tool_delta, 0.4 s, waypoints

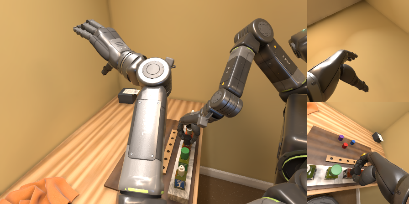R 127 434 466, 0 100 -1, -72 0 69, 23, tips 15 27 124, 23 65 125, 6 65 125, -10 42 56, -22 42 51. L -161 87 449, -74 34 58, 27 94 -21, 96, tips 15 12 123, 21 -106 124, 4 -106 125, -13 -107 122, -28 -104 102. Camera 574, -1 49 87, 100 2 0

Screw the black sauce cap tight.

R500500501501500512502t500499500i500501500m500501500r501499501l501499501 L501500500500500500500
